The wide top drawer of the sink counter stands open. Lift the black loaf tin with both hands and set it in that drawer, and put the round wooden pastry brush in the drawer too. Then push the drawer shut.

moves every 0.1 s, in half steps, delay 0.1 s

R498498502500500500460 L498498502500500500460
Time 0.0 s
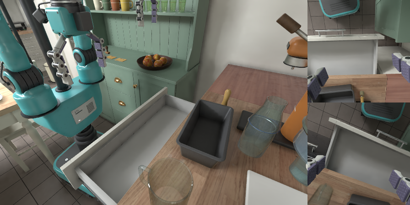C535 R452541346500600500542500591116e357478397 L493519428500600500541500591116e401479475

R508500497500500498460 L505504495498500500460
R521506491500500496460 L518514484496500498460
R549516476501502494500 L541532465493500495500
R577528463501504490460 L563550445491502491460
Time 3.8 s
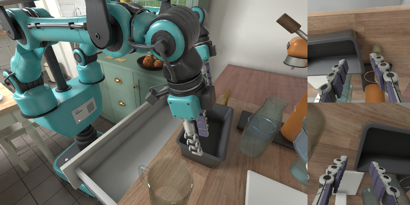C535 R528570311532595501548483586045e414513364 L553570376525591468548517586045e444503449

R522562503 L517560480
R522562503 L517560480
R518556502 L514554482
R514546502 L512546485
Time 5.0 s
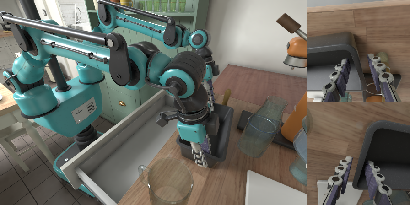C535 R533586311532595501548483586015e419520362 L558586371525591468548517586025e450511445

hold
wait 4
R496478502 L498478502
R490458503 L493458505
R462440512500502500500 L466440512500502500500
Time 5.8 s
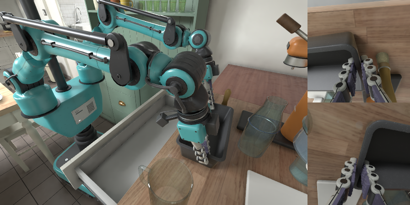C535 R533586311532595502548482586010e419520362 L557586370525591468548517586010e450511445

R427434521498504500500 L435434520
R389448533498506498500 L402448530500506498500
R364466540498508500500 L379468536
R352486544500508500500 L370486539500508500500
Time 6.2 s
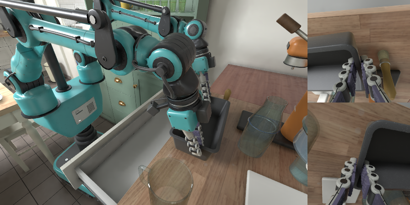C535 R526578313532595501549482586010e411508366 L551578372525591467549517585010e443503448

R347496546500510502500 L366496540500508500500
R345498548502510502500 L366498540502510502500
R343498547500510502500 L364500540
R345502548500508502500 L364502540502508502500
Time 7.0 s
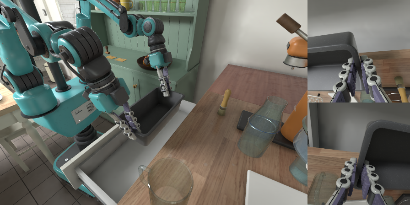C535 R481578326533594498556482581010e377483383 L511578383522591465556517581010e416484462

hold
L496506503502500500500
hold
R496494503500500500500
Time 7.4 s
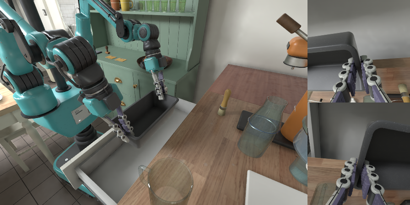C535 R478583327532595498557483581010e376482384 L508583384521591465557518580010e415483462

hold
R498498502 L500498502
R498510502 L500512502
R498530502 L500530502
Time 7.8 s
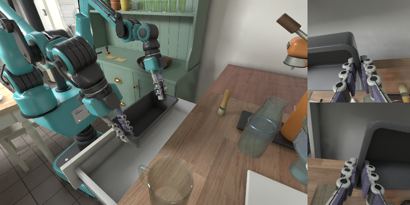C535 R477583327532595498557483580010e376482384 L507583384521591465557517580010e415483462

R498562502 L500562502
R498590502 L500590502
R498614500 L500614502500500500500
R498624502 L500626502
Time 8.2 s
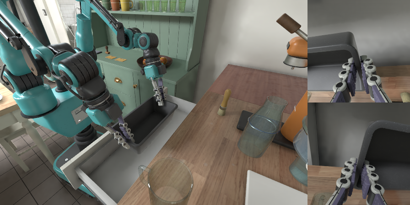C535 R477593327533595498557483580010e379484381 L508593384522591465557517580010e418485460

R498626502 L500628504
R498620502 L498622504
R498600502 L498600504
R496578502 L498578504
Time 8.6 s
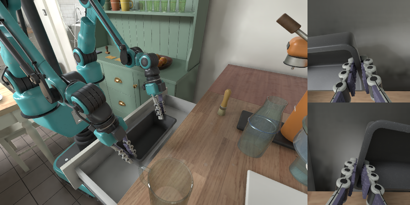C535 R477613327533595497557483581010e389490375 L508613384522591465557518580010e428491453

R496554502 L498554504
R496540503500500500526 L498540504502500500526
R498524502 L498524504
hold
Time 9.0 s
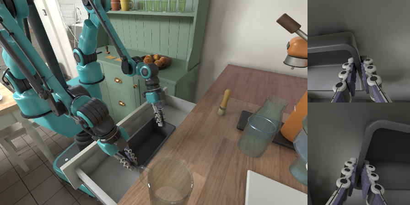C535 R477623327532595498557483580010e396495370 L508623384522591465557517580014e434497449

L498502502500500500500
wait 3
R498496502
hold
hold
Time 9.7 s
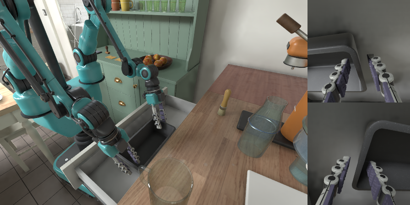C535 R477624327532595498557482581036e397496369 L508624384521591465557517580036e435498448

R494478503 L495480507
R485458504 L492458515500498498524
R468424512500500502500 L494424519499494494500
R453400522 L500396520499486488500
R435388540497500506500 L515382512499478478500
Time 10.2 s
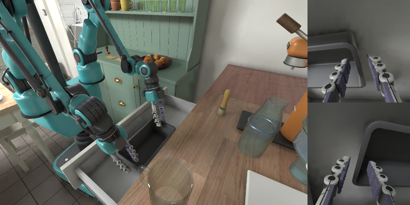C535 R476620328532595498557483580036e393493371 L507620386522591466556517581040e432495450

R422392559497500508464 L530382502500470470500
R408412575495500507500 L543384491498466466500
R399434588495500509500 L550388486499462462500
R388460595495500509500 L557396483499462462500
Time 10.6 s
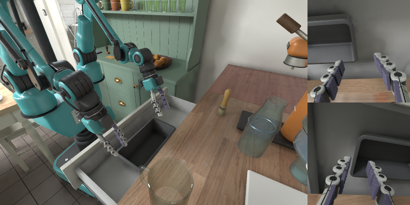C535 R465603335529596497557486581024e377483383 L510602387538587470547510588060e421487456

R381480598497500510500 L563404479499462460500
R379498598497500510500 L574418475499462460500
R384514595497500510500 L582430472499462460500
R406550577495498511500 L592444469499462460500
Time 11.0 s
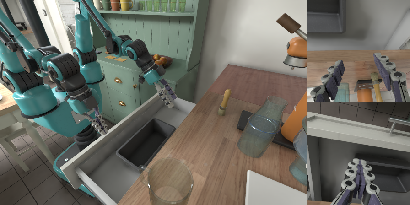C535 R447599350524597494558490581000e360479395 L520588384560578480529502596060e416485456

R435588557494498513500 L601456466499462460500
R468618528496498514500 L607466463499462460500
R493630507497500512500 L612472461499460462500
R504614497499500510500 L611474463499462462500
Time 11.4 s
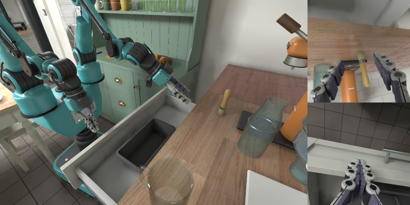C535 R435610360519598491558497582000e360479396 L535580379577564494510499600060e422490448

R507588495 L605474464499464462500
R502552498 L586478472500470468500
L565482480499476474500
R500506502500500502500 L540488489
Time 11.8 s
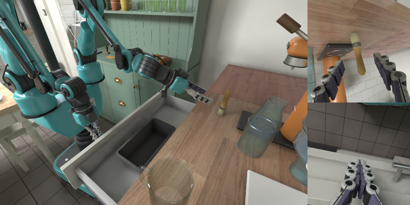C535 R436626359515598490558499582000e382484386 L551577373587548509490499599060e431501436

L519492496499492490500
hold
hold
hold
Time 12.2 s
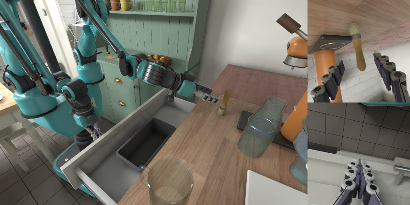C535 R436627359514599490558500582000e384485385 L556576372589542515483500599060e434506432

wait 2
L500496502
L502496502
R500498500
hold
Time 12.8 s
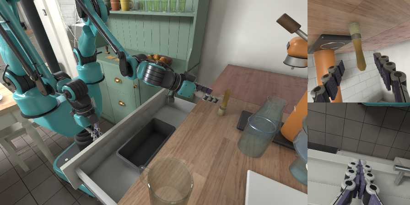C535 R436627359514599490558500582000e384485385 L557576372590542515483500599060e434506432

R500498502
hold
hold
L510502503
L521508507
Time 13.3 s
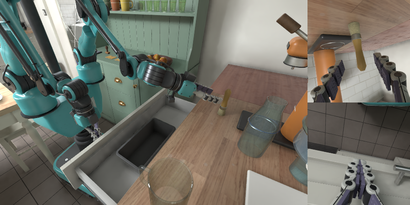C535 R436627359514599490558500582000e384485385 L557576372590542515483500599060e434507432

L535516508
L545520512
L551522512
L551522512
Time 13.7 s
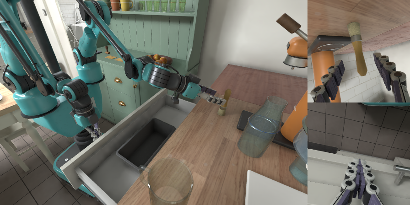C535 R436627359514599490558500582000e384485385 L562578373589542515483500599060e437509432

L547520512
L539516511
L527510509
hold
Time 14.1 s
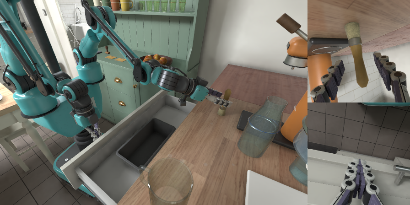C535 R436627359514599490558500582000e384485385 L570582374589542515483500599060e442514431

L504498502
L500496502500500500460
L498496502500500500460
L498496502500500500460
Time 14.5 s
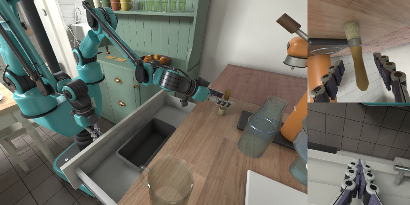C535 R436627359514599490558500582000e384485385 L571582374589542515483500599058e443515431

L498496502500500500460
L500496502500500500473
hold
hold
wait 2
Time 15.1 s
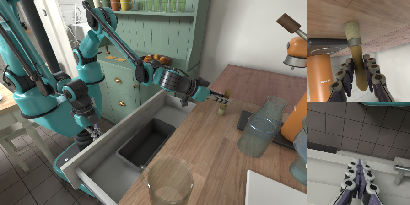C535 R436627359514599490558500582000e384485385 L571582374589542515483500599020e443515431

L498496502
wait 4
L498496502
hold
hold
L496478503
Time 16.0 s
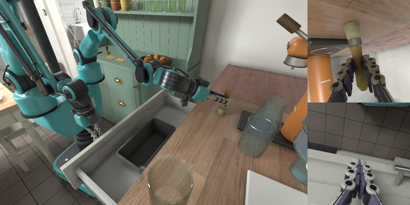C535 R436627359514599490558500582000e384485385 L571582374589542515483500599018e443515431

L491462507498500504500
L471452523494498515500
L451456540491496527500
L431472556487494539500
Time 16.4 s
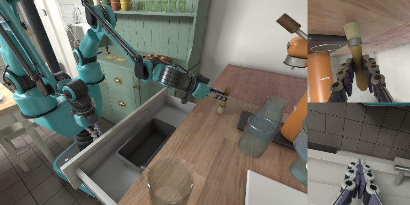C535 R436627359514599490558500582000e384485385 L570579375589544515483500599018e441512432

L420486565486494545500
L415498566486494549500
L413502568486494551500
L411502568486492551500
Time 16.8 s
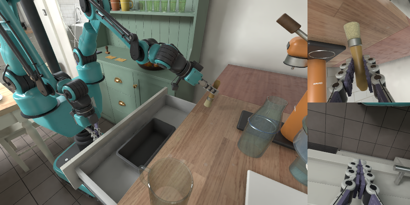C535 R436627359514599490558500582000e384485385 L559576384577563514480503598018e435501441

L411504568484492550500
L413506566484492550500
L418512563484492550500
L427526556484494552500
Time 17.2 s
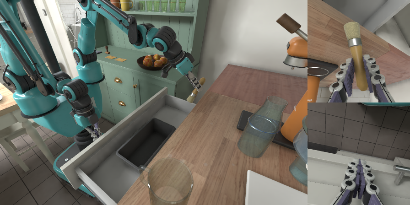C535 R436627359514599490558500582000e384485385 L545577394557581511475505597018e429493449

L436540547486494553500
L449560536486494553500
L463576526486494551500
L472590519484492550500
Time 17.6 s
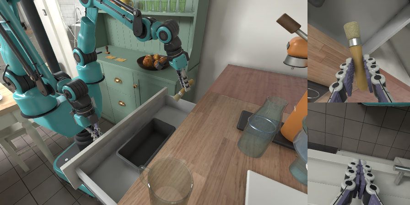C535 R436627359514599490558500582000e384485385 L535582402533594505470506595018e429491454

L478598513484492550500
L480602512484492550500
L482604512484494550500
L481604510484494550500
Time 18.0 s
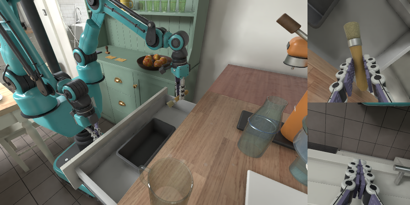C535 R436627359514599490558500582000e384485385 L531597404507600498465505594018e439498453

L483602510484494550500
L483600510486494551500
L483594510486494549500
L485580508489494541500
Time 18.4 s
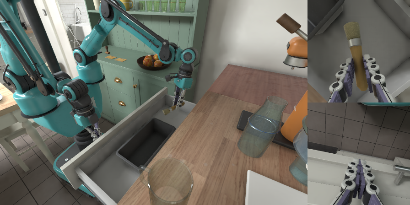C535 R436627359514599490558500582000e384485385 L528613405481598489461503592018e452510452

L489560507490496531500
L491536505
hold
hold
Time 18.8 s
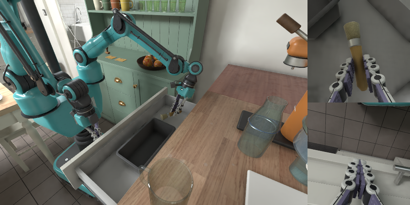C535 R436627359514599490558500582000e384485385 L527625406463591483458500591018e462523452

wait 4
L500496500
hold
hold
L498506500
L498518500
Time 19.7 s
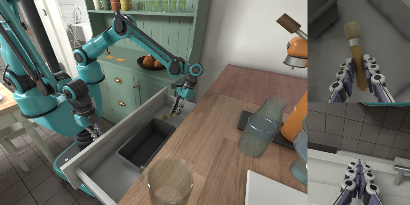C535 R436627359514599490558500582000e384485385 L527626406462591482458500591018e462524452

L498528500
L498534500
L498534500
L498532500500500500526
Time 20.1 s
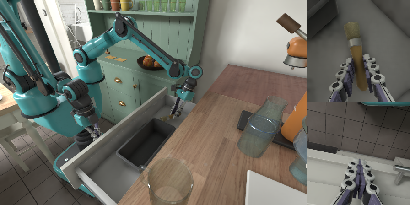C535 R436627359514599490558500582000e384485385 L527629406462591482458500591018e463526451

hold
L500510502
hold
hold
